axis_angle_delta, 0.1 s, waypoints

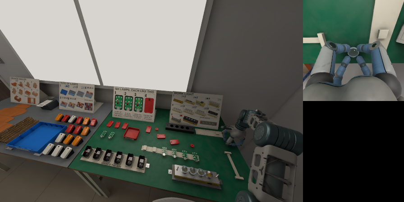R 567 -338 23, 0 0 -100, 69 -73 0, 34, tips 0 -26 157, 27 0 157, 0 27 157, -27 0 157. Base. Camera 27 176 712, 81 13 -57, 15 -99 0

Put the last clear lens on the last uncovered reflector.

position: 0.0 0.0 0.1; rotation: 0.97 0.17 0.17 0.2; gripper: 0.9; thumb: 0.0 1.1 -0.2; index: -1.4 0.0 -0.4; middle: 0.0 -1.4 -0.4; ring: 1.4 0.0 -0.4
base: 0.0 0.0 0.0
